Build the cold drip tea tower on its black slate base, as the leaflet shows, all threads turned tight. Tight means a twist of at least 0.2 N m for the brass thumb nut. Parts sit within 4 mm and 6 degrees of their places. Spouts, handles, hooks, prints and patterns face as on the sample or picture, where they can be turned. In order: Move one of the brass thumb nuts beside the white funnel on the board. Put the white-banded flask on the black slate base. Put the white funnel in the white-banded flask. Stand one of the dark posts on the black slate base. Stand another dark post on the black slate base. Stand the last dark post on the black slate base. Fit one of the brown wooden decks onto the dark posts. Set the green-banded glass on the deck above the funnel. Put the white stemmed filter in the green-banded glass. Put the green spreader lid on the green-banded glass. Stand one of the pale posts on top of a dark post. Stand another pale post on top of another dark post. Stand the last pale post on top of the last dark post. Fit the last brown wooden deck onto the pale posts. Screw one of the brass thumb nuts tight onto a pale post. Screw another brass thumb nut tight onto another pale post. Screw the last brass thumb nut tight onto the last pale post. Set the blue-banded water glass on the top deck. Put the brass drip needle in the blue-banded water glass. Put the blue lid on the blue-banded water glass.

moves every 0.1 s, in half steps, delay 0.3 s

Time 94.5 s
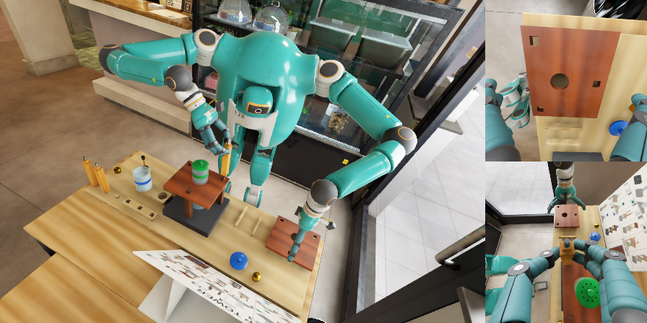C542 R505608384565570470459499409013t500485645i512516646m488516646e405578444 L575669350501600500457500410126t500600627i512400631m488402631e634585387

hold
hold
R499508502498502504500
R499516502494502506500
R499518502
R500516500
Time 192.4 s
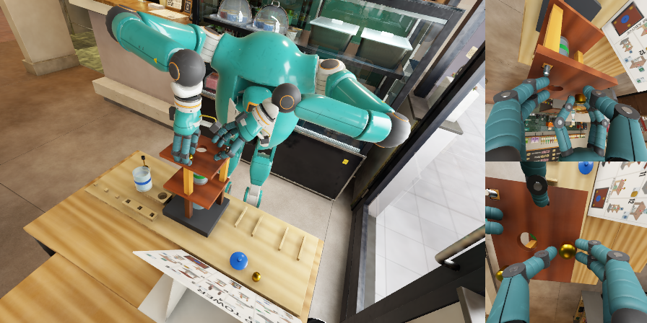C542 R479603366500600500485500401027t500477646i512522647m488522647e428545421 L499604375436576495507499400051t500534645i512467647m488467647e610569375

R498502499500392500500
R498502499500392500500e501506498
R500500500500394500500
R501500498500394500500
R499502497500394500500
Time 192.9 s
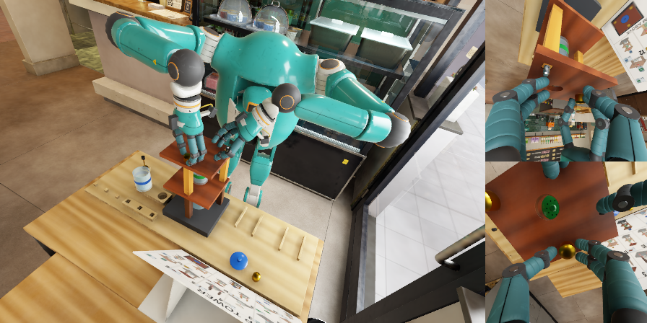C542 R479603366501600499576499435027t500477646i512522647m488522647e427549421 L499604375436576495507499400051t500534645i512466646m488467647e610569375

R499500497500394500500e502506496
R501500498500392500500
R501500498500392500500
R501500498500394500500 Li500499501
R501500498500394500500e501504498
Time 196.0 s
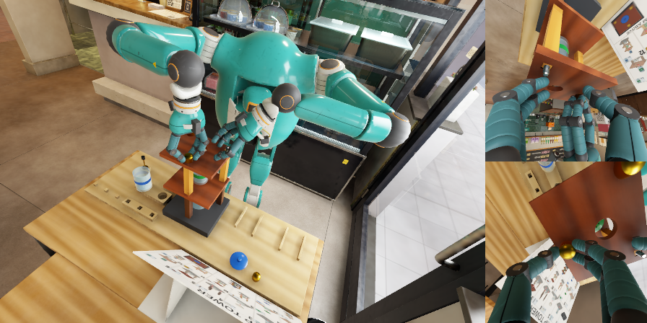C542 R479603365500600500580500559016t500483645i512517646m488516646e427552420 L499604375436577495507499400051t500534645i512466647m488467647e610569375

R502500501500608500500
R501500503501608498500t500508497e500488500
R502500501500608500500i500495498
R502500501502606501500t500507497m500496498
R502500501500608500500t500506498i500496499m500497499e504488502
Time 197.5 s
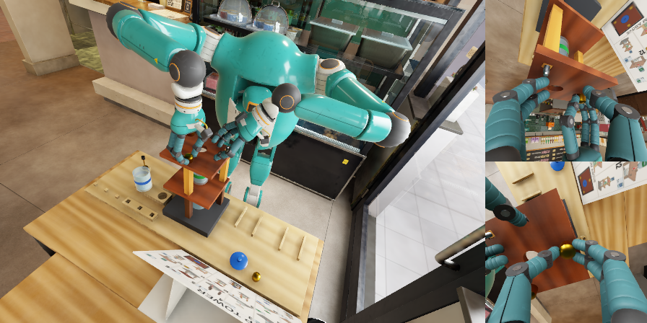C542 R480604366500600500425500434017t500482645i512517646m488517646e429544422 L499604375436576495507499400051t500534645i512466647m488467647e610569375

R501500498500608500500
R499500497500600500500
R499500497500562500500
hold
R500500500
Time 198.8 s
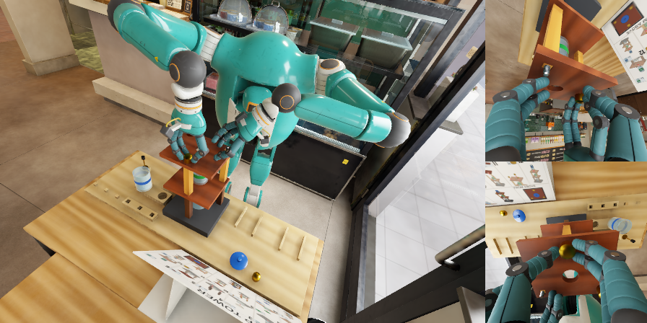C542 R480604366500600499411501546018t500482645i512517646m488517646e430539422 L499604375436576495507499400051t500534645i512467647m488467647e610569375

R500500500500412500500
R499502502500396500500t500498500
R499500502500394500500i500501500e496510498
R499500502500394500500
R500500500500394500500
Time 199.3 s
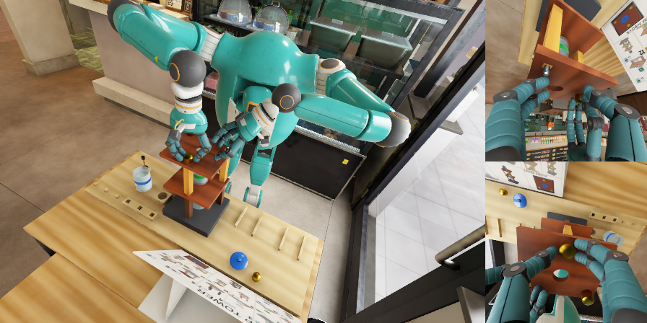C542 R480603366501600500402501518025t500479646i512520647m488521646e430541422 L499604375436576495507499400051t500534645i512466647m488467647e610569375

R498502499500394500500
R498500499500394500500e498508499
R497500501500394500500
R498500499500394500500
R498502499500394500500
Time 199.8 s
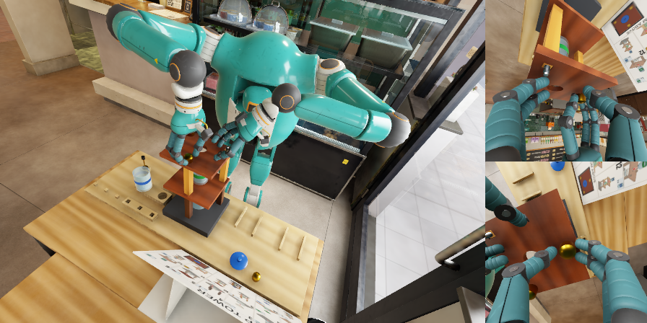C542 R480604366500600500440500420027t500477646i512522647m488521647e428545421 L499604375436576495507499400051t500534645i512467647m488467647e610569375

R498500499500394500500e498508499
R498500499500394500500
R498500499500392500500
R500502500501392498500e499508497
R501500498500394500500
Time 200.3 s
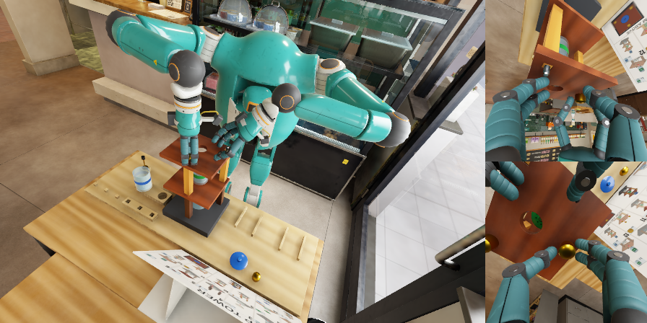C542 R479604366500600500536499407027t500477646i512522647m488521647e428548421 L499604375436576495507499400051t500534645i512466647m488467647e610569375

R499500497500394500500 Li500498500
R499500497500394500500
R499500497500394500500e501506498
R500502500500392500500
R503500499500392500500
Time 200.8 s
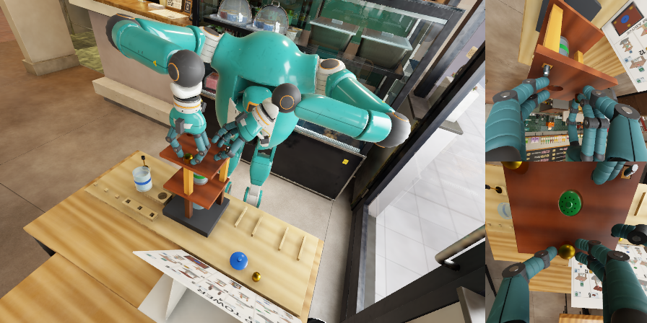C542 R479603366501600500598499481027t500477646i512522647m488521647e427550421 L499604375436576495507499400051t500534645i512466647m488467647e610569375

R503500499500394500500 Li500499501
R501500498500394500500e501504498
R500502500500394500500
R501500498500394500500
R501500498500394500500
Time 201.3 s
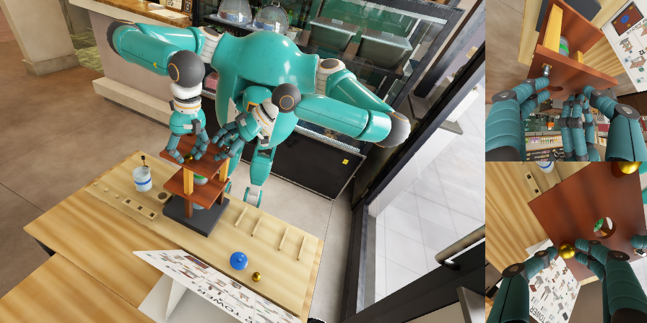C542 R479603365501600500568500573027t500477646i512522647m488521647e427553420 L499604375436576495507499400051t500534645i512466646m488467647e610569375

R501500498500394500500e500504500
R502502501500400500500
R502500501500438500500
R500500500500478500500
hold
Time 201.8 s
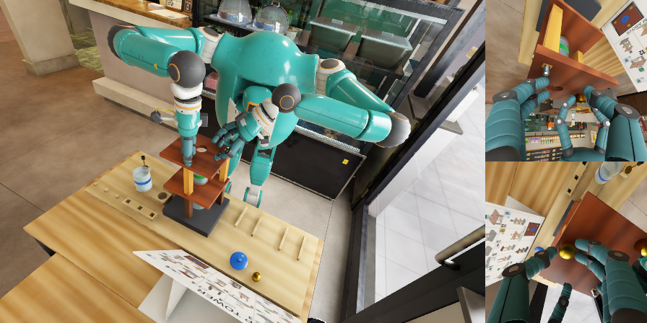C542 R479604365500600500475500597027t500477646i512522647m488521647e428555419 L499604375436576495507499400051t500534645i512466647m488467647e610569375

hold
R500502500t500505500i500496500m500496500
R500502500501502498500t500506500i500495500m500495500
Rt500505500i500495500
R498500499500502500500t500504498i500497499m500498499
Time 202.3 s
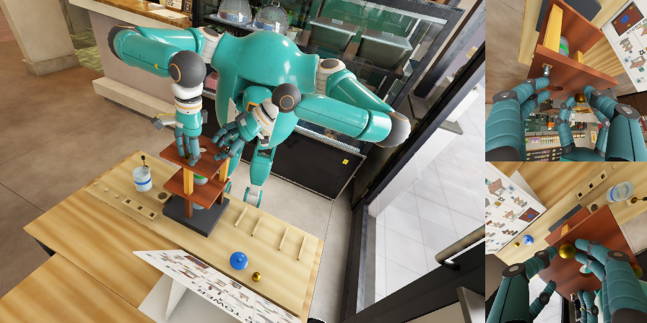C542 R480603365500600500449500586027t500477646i512522647m488521647e428555419 L499604375436576495507499400051t500534645i512466647m488467647e610569375

Rt500508497i500494498m500495498
R500500500500508500500t500511495i500492497m500492497
R500500500500546500500
R498500499500586500500t500511496e499490502
R498498499500604500500
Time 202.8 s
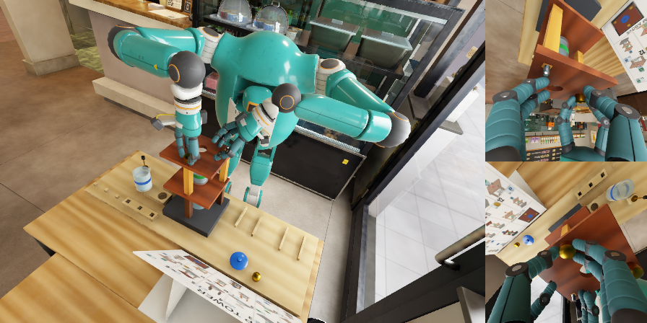C542 R480604365501600500450500587018t500482645i512517646m488517646e428556419 L499604375436576495507499400051t500534645i512466647m488467647e610569375

R497498501500608500500
R497498501500608500500
R500500500502608501500e501486503
R500500500502608501500t500510496
R499500502500606500500
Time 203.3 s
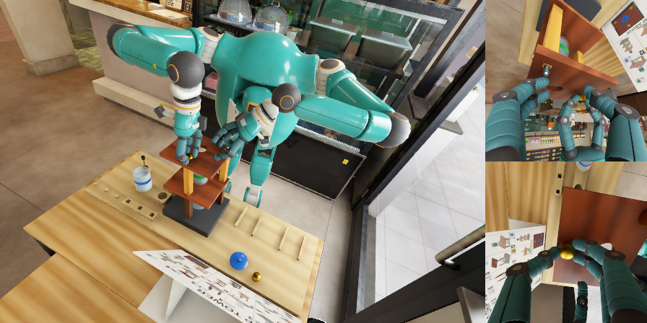C542 R479604365501600500532500595017t500483645i512517646m488517646e427554420 L499604375436576495507499400051t500534645i512466647m488467647e610569375

R499498502500606500500
R499500502500608500500e501488503 Li500500501
R502500501500608500500
R502498501502608501500
R502500501502608501500
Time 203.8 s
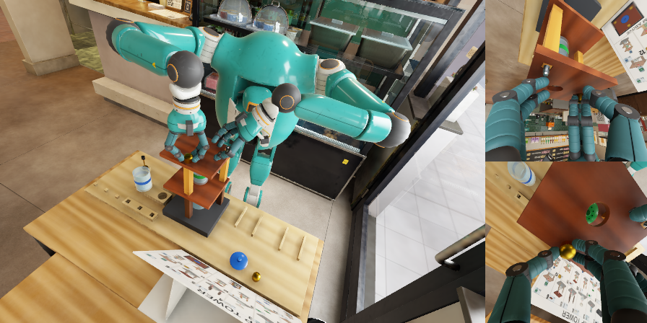C542 R479604366501600500597499523017t500483645i512517646m488517646e427552420 L499604375436577495507499400051t500534645i512466647m488467647e610569375

R502500501500608500500e501486503
R502498501500608500500
R502498501500608500500 Li500499500
R502500501500606500500e502486501
R502500501500606500500
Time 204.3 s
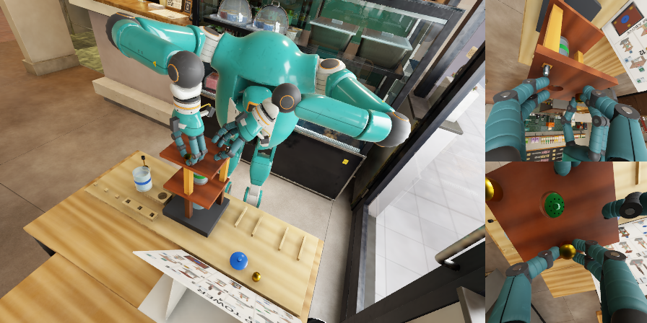C542 R479604366501600500570499429017t500483645i512517646m488517646e427549421 L499604375436577495507499400051t500534645i512467647m488467647e610569375

R501498498500608500500
R501498498500608500500
R501500498500608500500e506484501
R501500498500608500500
R501498498502608501500
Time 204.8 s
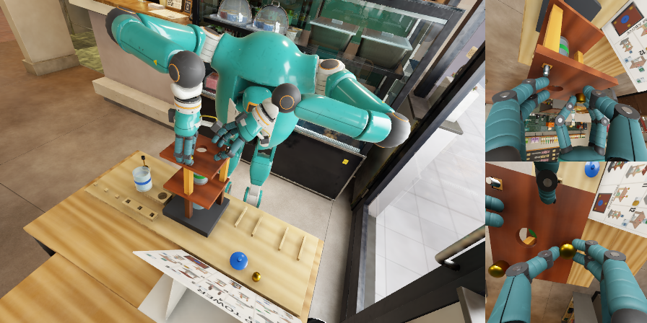C542 R479604366501600500476500403017t500483645i512517646m488517646e428546421 L499604375436577495507499400051t500534645i512466646m488467647e610569375

R501498498502608501500e506486501 Li500499501
R501500498500606500500
R499500497500606500500
R499498497500608500500e505482503
R499498497500600500500
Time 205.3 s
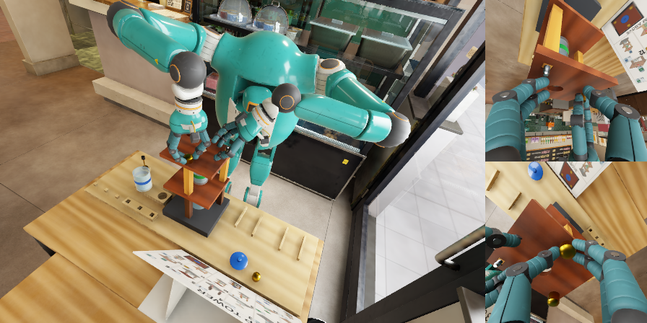C542 R480604366500600500405500469017t500483645i512517646m488517646e429543422 L499604375436577495507499400051t500534645i512466646m488467647e610569375

R498498499500562500500
R500498500500522500500
R500500500500504500500
hold
Rt500507497i500494498m500495498
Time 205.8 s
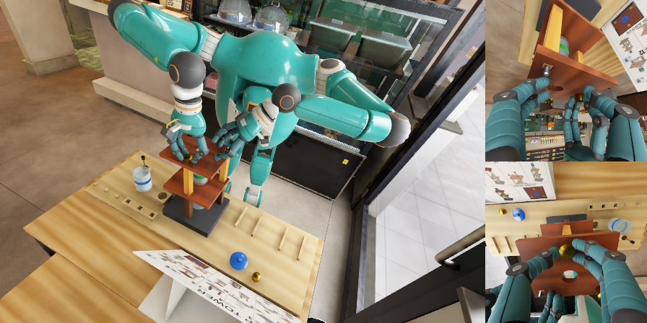C542 R480604366501600500410501544017t500483645i512517646m488517646e430539422 L499604375436576495507499400051t500534645i512467647m488467647e610569375

Rt500502499i500498499m500498499
R500498500500498500500t500499500i500501500m500501500
R500498500500492500500t500498500i500502500m500502500
R500500500500482500500t500497500i500504500m500503500
R500500500500448500500i500503500m500503500
R499500502500412500500t500498500i500502500m500502500
R499502502500398500500t500498500i500501500e496510500
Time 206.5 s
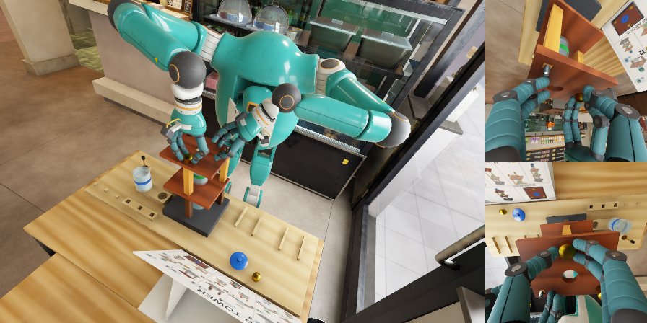C542 R480604366501600500410501543020t500481645i512518646m488518646e430539422 L499604375436576495507499400051t500534645i512467647m488467647e610569375

R499502502500394500500m500501500 Li500498501
R500500500500394500500i500501500
R500500500500394500500t500499500
R498500499501396498500e496510500
R497500501500394500500
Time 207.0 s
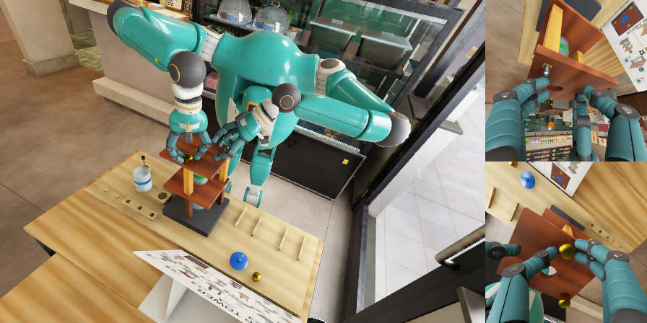C542 R480604366500600500402500479025t500478645i512521646m488521646e429542422 L499604375436576495507499400051t500534645i512467647m488467647e610569375

R497500501500394500500
R498500499500394500500
R499500497500394500500e498508499 Li500498500
R498502499500394500500
R498500499501394498500
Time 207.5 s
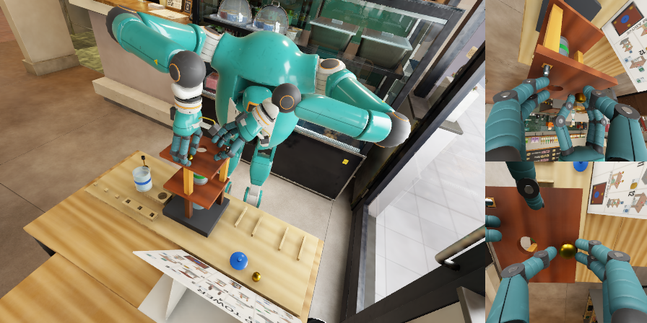C542 R479604366500600500475500403027t500477645i512522646m488521646e428546421 L499604375436576495507499400051t500534645i512466647m488467647e610569375

R498500499501396498500e498508499
R501500498500394500500
R501500498500394500500 Li500499501
R501502498500394500500
R499500497498394499500e501506498
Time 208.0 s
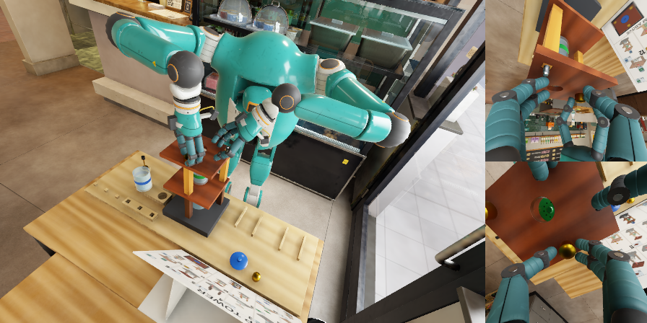C542 R479604366501600500568499427027t500477645i512522646m488521646e427549421 L499604375436576495507499400051t500534645i512466646m488467647e610569375

R501502498500394500500
R501500498500394500500
R501502498500394500500e499506497
R501500498500402500500
R500500500500440500500
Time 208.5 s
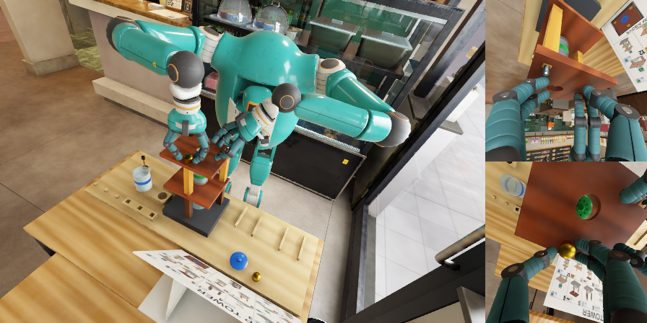C542 R479604365501600500598500519027t500477645i512522646m488521646e427552420 L499604375436577495507499400051t500534645i512466647m488467647e610569375

R500498500500478500500
hold
hold
R498500499500502500500t500504500i500496500m500497500
Rm500496500
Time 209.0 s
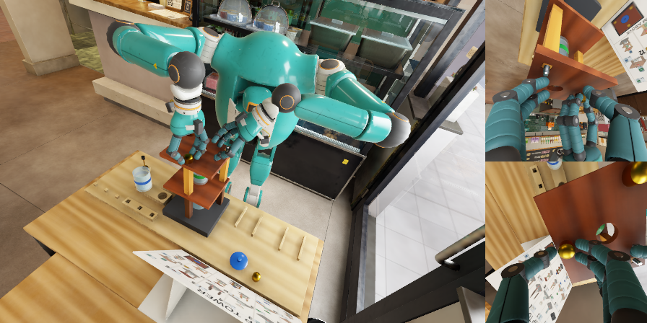C542 R479604365500600500565500576027t500477645i512522646m488521646e428553420 L499604375436576495507499400051t500534645i512466647m488467647e610569375

R498500499500502500500t500504500i500496500
Rt500504500i500495500m500496500
R500500500500502500500t500499500m500496500
R500500500500510500500t500499500i500501500
R500502500500544500500t500506498i500496498m500497499
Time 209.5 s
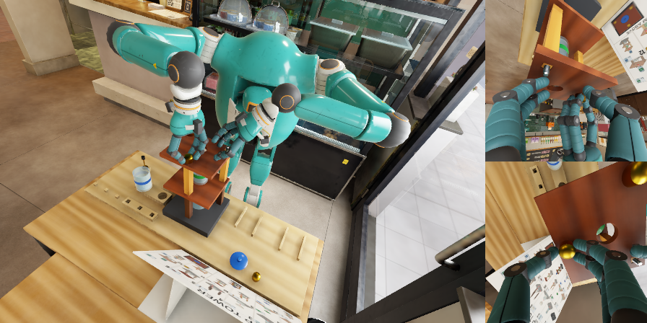C542 R479604365500600500565500576021t500480645i512519646m488518646e427553420 L499604375436576495507499400051t500534645i512466647m488467647e610569375

R498502499500582500500t500518493i500489495m500490496
R498500499500600500500t500521491i500484494m500486494e500488504
R499500502500604500500m500486494
R499500502500604500500t500518492m500486494
R500500500500604500500
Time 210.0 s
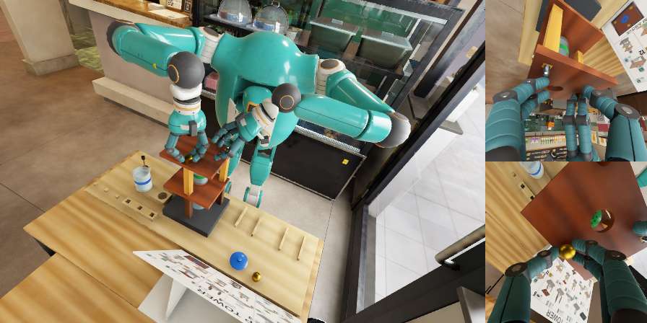C542 R479604365501600500591499541016t500483645i512516646m488516646e427553420 L499604375436576495507499400051t500534645i512466647m488467647e610569375

R502498501500604500500e502486501
R502498501500604500500
R502500501500604500500
R500500500502604501500e504486500
R500498500502604501500
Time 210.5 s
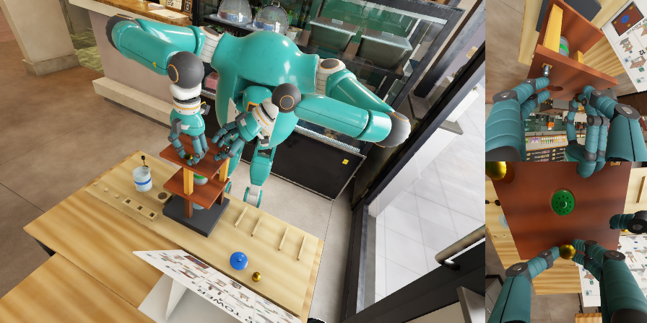C542 R479604366501600500585499447015t500483645i512516646m488515646e427550421 L499604375436576495507499400051t500534645i512466647m488467647e610569375

R502498501500604500500
R502500501500604500500
R500500500500604500500e504486502
R501498498500604500500
R503498499500596500500
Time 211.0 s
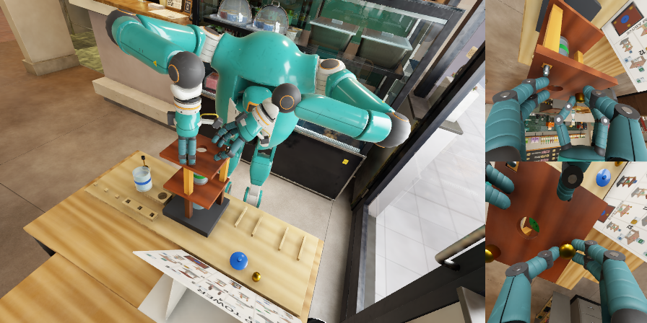C542 R479604366501600500512500401015t500483645i512516646m488515646e428547421 L499604375436576495507499400051t500534645i512466647m488467647e610569375

R500500500500560500500
R500500500500522500500
Rt500521490i500484494m500484494
Rt500523489i500482493m500482493
R500498500502506501500t500526487i500480492m500480492
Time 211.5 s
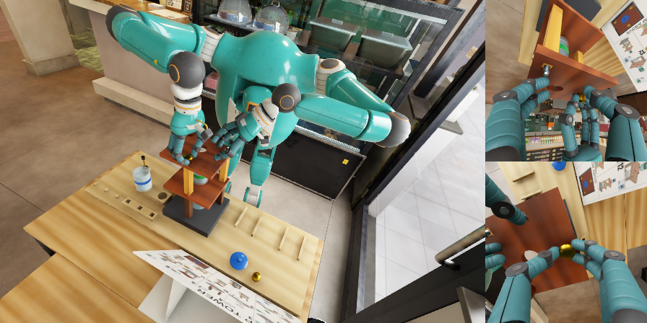C542 R479604366501600499434500425015t500483645i512516646m488515646e428545422 L499604375436577495507499400051t500534645i512466647m488467647e610569375

R501498498502534501500
R501498498500566500500m500480491e504486502
R501498498500580500500
R501498498500580500500
R501498498500566500500
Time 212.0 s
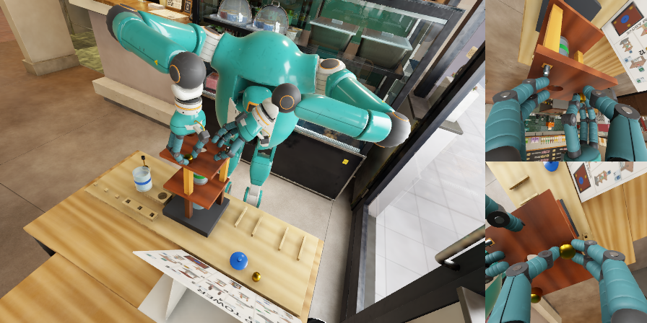C542 R480604366500600500421500439015t500483645i512515646m488515646e429545421 L499604375436576495507499400051t500534645i512466647m488467647e610569375

R501498498500548500500
R500500500501528498500
hold
hold
hold
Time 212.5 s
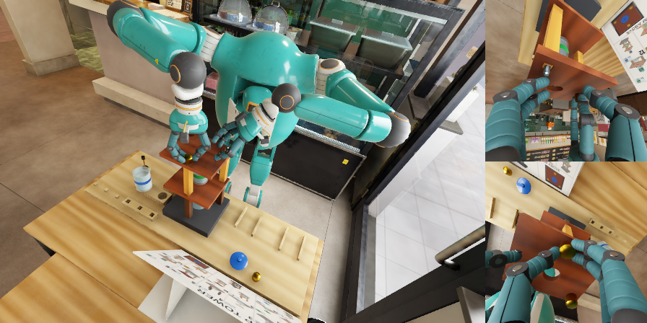C542 R480604366500600500400500491014t500484645i512515646m488515646e429542422 L499604375436577495507499400051t500534645i512467647m488467647e610569375

R501500498500518500500
R501500498500534500500e504488502
R500500500500530500500
R500500500500518500500
hold
Ri500484493m500477490
